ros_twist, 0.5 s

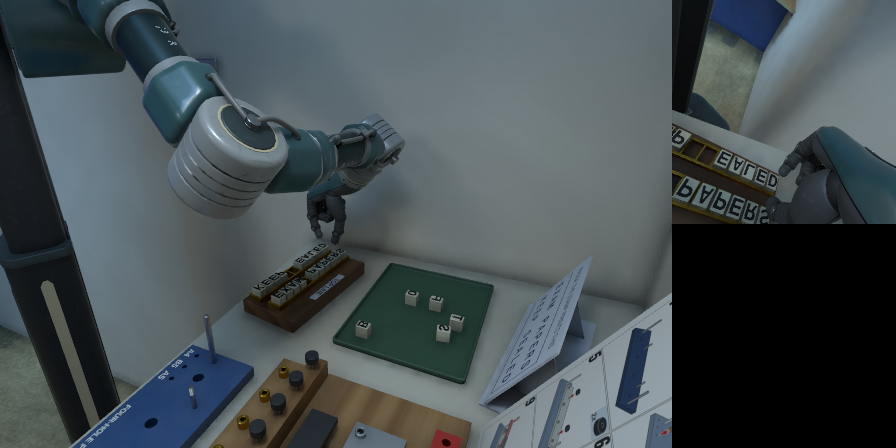R 365 -215 75, -1 0 -100, -22 98 0, 14, tips 15 27 124, 15 68 125, 7 44 72, -10 40 65, -21 39 59. Base. Camera -40 -849 439, 51 76 -41, 82 -57 -2

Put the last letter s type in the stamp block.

twist: {linear: {x: 0.010, y: -0.175, z: 0.025}, angular: {x: 0.03, y: 0.11, z: -1.67}}
gripper: {position: 0.015}
thumb: {thumb_x: 0.000, thumb_y: 0.000, thumb_z: 0.000}
index: {index_x: 0.000, index_y: 0.000, index_z: 0.000}
middle: {middle_x: -0.002, middle_y: 0.000, middle_z: 0.003}
ring: {ring_x: 0.000, ring_y: 0.000, ring_z: 0.000}
little: {little_x: 0.000, little_y: 0.000, little_z: 0.000}
cmd_vel: {linear: {x: 0.000, y: 0.000}, angular: {z: 0.000}}
